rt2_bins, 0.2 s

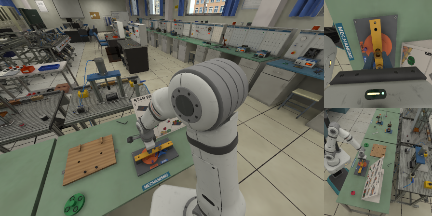R 327 283 104, 0 0 -100, 84 55 0, 25. Base. Camera 7 161 715, 75 10 -65, 13 -99 0

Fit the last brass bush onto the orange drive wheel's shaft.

0 128 128 119 128 128 128 254 128 128 128
